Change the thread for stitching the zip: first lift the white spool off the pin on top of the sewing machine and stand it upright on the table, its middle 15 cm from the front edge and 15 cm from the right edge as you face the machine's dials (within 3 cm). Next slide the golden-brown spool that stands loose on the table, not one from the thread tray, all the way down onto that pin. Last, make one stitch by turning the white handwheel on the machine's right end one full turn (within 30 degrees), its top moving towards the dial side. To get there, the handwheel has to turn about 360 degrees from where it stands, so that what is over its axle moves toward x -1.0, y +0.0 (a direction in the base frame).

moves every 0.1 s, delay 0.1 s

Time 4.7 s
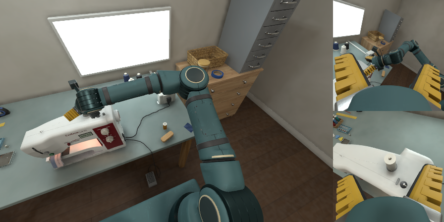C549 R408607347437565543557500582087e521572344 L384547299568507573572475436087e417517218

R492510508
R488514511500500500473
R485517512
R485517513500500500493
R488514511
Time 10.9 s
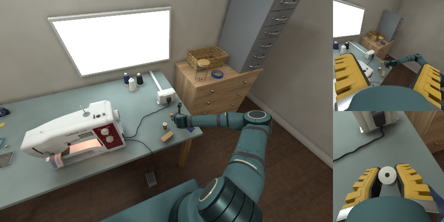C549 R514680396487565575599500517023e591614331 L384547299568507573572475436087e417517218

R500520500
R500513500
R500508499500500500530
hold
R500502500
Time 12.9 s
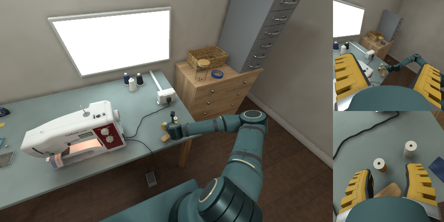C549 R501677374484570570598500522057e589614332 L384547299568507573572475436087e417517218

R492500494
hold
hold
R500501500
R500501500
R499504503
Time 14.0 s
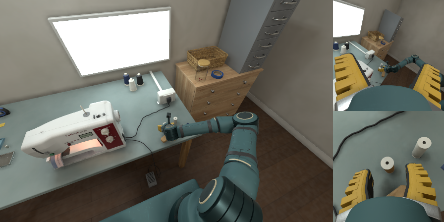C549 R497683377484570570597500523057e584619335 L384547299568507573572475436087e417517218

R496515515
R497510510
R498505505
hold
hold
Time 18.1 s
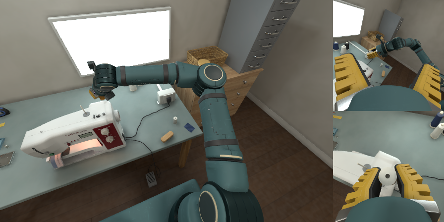C549 R420598362445571544563500578023e534570345 L384547299568507573572475436087e417517218

R454504484501494500500e458506496
R461506486501496500500e462506495
R472505491500498501500e473506496
R482504495
R491503497
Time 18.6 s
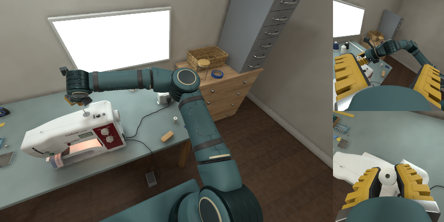C549 R400600355441570540556500583023e513573343 L384547299568507573572475436087e417517218

hold
hold
hold
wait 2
R500501501
R500503502
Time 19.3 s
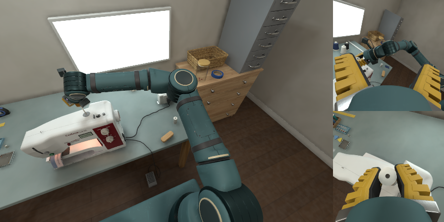C549 R399601354441570540556500583023e511574342 L384547299568507573572475436087e417517218

R500505502
R500505501
R500505500
R500505499
R500506500
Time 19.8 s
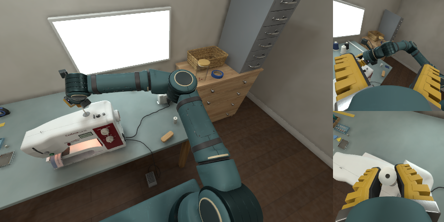C549 R399603355441570540556500583023e511574343 L384547299568507573572475436087e417517218

R500506500
hold
hold
hold
R500506500
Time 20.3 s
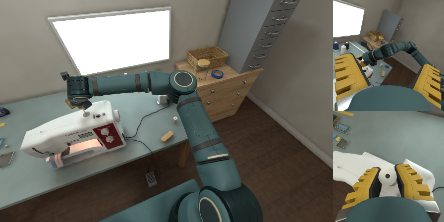C549 R399605355441570540556500583023e511575343 L384547299568507573572475436087e417517218

R500513500
R500519500
R500520500
R500519500
R500517500e500512503
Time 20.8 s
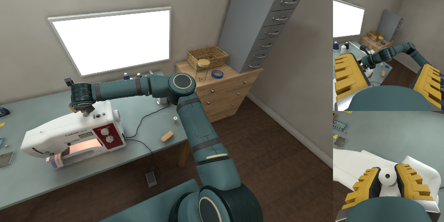C549 R399612355441570540556500583023e511578344 L384547299568507573572475436087e417517218

R501513500
R501508500500500500538
R500504500
hold
hold
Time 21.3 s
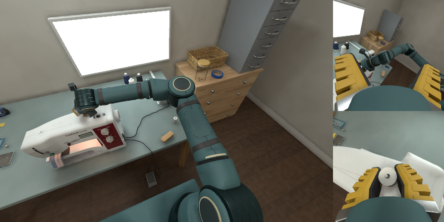C549 R399617355441570540556500583023e511582345 L384547299568507573572475436087e417517218

hold
hold
hold
hold
R504495497
R509489494
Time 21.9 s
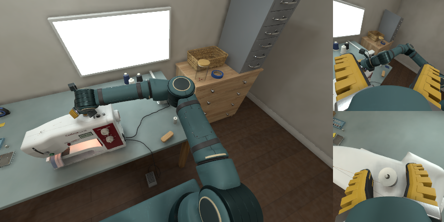C549 R399618355441570540556500583058e511582345 L384547299568507573572475436087e417517218

R516482490500502504500
R522478489500504510505
R527480493499506517500
R530484498498506523508e546517510
R532491504496506526500e548532510
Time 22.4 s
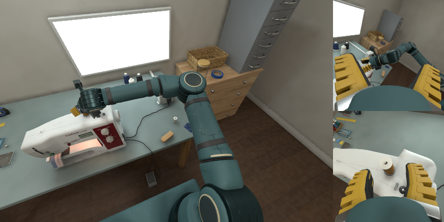C549 R408609351434562543560508580058e523578346 L384547299568507573572475436087e417517218

R531495508494504526507e549544508
R529498510492502526500
R528498510491501525500
R528499510489500525500
R527500509487498524505
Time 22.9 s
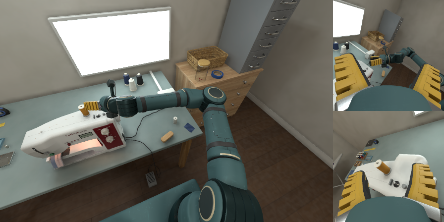C549 R424606354415532542553545572070e547601349 L384547299568507573572475436087e417517218

R527502509485496522500
R526503510484494521500
R525505510483492519500
R524508511482491517505
R523512511480489515500
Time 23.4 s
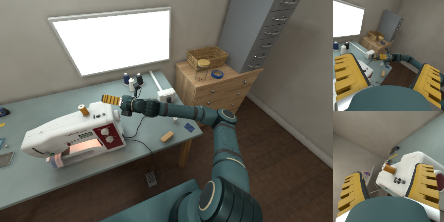C549 R438607359405507530524578557076e566625342 L384547299568507573572475436087e417517218

R520515511479488513503
R516518511478487510500
R513521511478486508500
R509523511479486505500
R506525510479485503500
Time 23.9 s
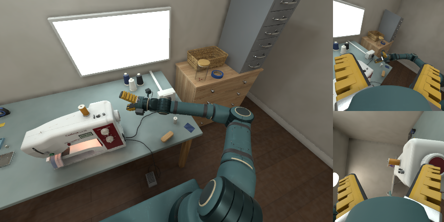C549 R447615365401494508496597524085e577612339 L384547299568507573572475436087e417517218

R501526508479485501500e474465512
R498527508479484498500e469478512
R495529507479483495500e465486512
R493530506479483493500
R491533505480484491500
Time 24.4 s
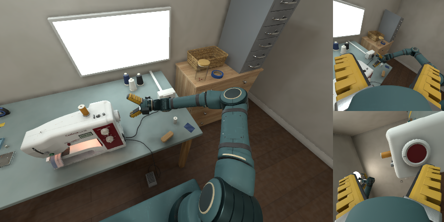C549 R448629370402493483496599484085e564594345 L384547299568507573572475436087e417517218

R490532505483486491500
R491524504488490492500
R494518503492493494500
R497509501
R499504500499499499500
